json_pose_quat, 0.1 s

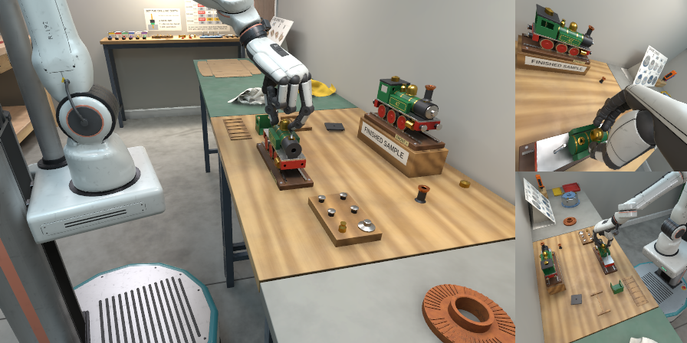R 488 -165 981, -1 0 -100, 52 -86 -1, 33, tips 21 39 177, 34 93 178, 9 94 178, -14 57 93, -30 55 85. Base. Camera 89 -829 1260, 39 79 -48, 90 -44 1
{"arm": {"position": [0.488, -0.165, 0.981], "rotation": [0.002, -0.963, -0.268, 0.006], "gripper": 0.033, "thumb": [0.021, 0.039, 0.177], "index": [0.034, 0.093, 0.178], "middle": [0.009, 0.094, 0.178], "ring": [-0.014, 0.057, 0.093], "little": [-0.030, 0.055, 0.085]}, "base": [0.000, 0.000, 0.000]}

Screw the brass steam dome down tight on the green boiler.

{"arm": {"position": [0.487, -0.166, 0.981], "rotation": [0.001, -0.922, -0.387, -0.002], "little": [-0.031, 0.056, 0.084]}}
